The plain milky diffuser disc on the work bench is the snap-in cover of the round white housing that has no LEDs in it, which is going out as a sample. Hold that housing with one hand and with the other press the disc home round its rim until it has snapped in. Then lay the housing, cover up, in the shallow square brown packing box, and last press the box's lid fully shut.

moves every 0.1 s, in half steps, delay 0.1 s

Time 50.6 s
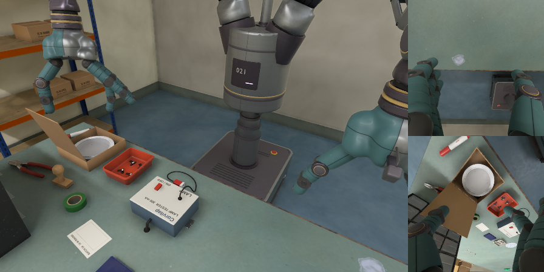C532 R400591435499598481597505522158t500407732i537664706m500593735r463669702e439462547 L587605342500600500415500552202t500620732i537383735m500383735r463383735e607473444

R474428447
R462468431499500502500
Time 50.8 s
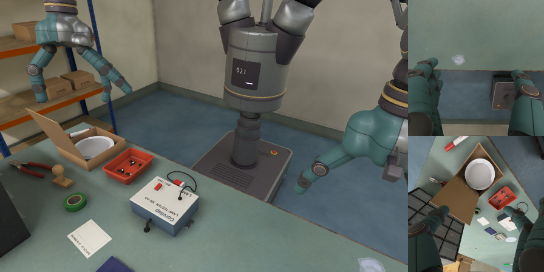C532 R399580431499598479597506522159t500407732i537664706m500594735r463669702e441458547 L587605342500600500415500552202t500620732i537383735m500383735r463383735e607473444

R459514431499500502500
R466544445
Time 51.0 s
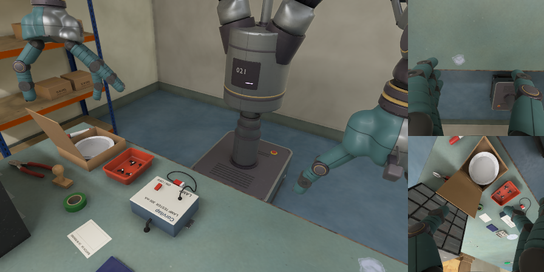C532 R394578423499598480597505522159t500407732i537664706m500594735r463669702e442464541 L587605342500600500415500552202t500620732i537383735m500383735r463383735e607473444

R484562479496500505500
R504566511
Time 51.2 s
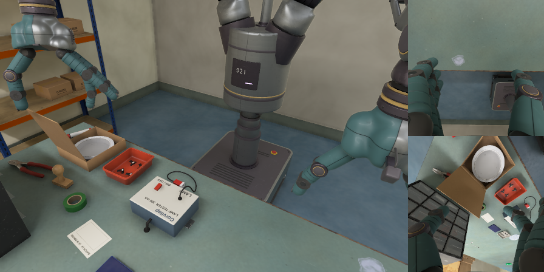C532 R391584418500598480597505523159t500407732i537664706m500594735r463669702e444474534 L586605342500600500415500552202t500620732i537383735m500383735r463383735e607473444

R527546549
R543522573 L500494506
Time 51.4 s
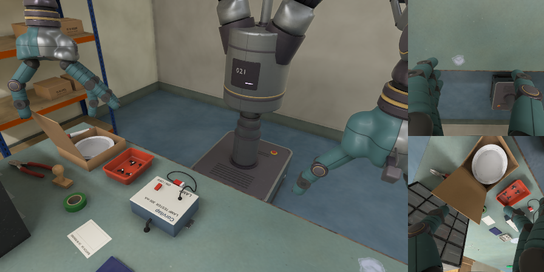C532 R392591420498598479597506522159t500407732i537664706m500594735r463669702e443476534 L587605342500600500415500552202t500620732i537383735m500383735r463383735e607473444

R550504587497500500500
R551502588
